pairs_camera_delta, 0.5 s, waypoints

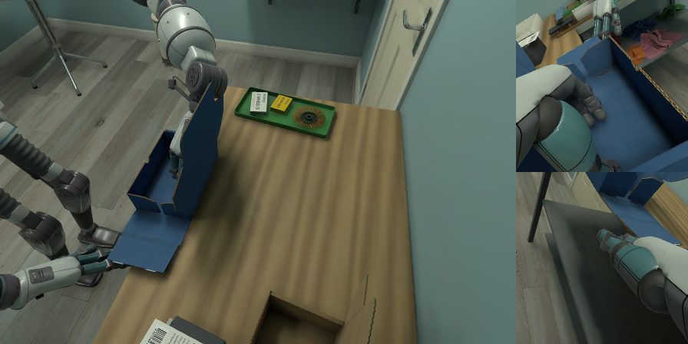R -433 283 767, 0 62 79, 83 -43 34, 35, tips 73 128 92, 38 178 119, 7 190 126. L -204 -17 916, -10 62 78, 25 -74 63, 62, tips 22 -16 153, 29 -98 154, 6 -98 154. Base. Camera 1529, 0 -63 -78

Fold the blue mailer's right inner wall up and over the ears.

R: position x=+39 y=-53 z=-85 rotation rx=-0.4 ry=-11.6 rz=-14.4 grip=-1 thumb thumb_x=-1 thumb_y=+0 thumb_z=+0 index index_x=+1 index_y=+0 index_z=+0 middle middle_x=-1 middle_y=+1 middle_z=+0 | L: position x=-2 y=+6 z=+11 rotation rx=+0.4 ry=-0.6 rz=+0.6 grip=-18 thumb thumb_x=+0 thumb_y=-11 thumb_z=+0 index index_x=+0 index_y=+7 index_z=+0 middle middle_x=+0 middle_y=+3 middle_z=+0 | base forward=+0 left=+0 turn_left=+0.0
